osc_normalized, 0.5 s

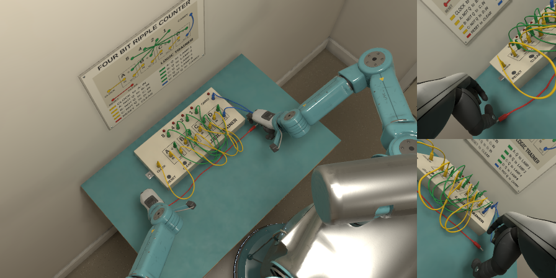R 440 -170 90, 0 0 -100, 100 0 0, 43, tips 15 7 119, 15 86 119, 6 43 74. L 483 270 92, 0 0 -100, -100 1 0, 4, tips 18 -33 106, 18 -61 108, 6 -44 74. Base. Camera 151 345 1387, 27 -26 -93, -69 -73 0

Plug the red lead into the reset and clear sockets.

[0.075, 0.012, -0.410, 0.000, 0.000, 0.000, 0.11, 0.000, 0.000, 0.000, 0.000, 0.000, 0.000, 0.000, 0.000, 0.000, 0.000, 0.000, 0.000, 0.000, 0.000, 0.000, 0.91, 0.000, 0.000, 0.000, 0.000, 0.000, 0.000, 0.000, 0.000, 0.000, 0.000, 0.000, 0.000]
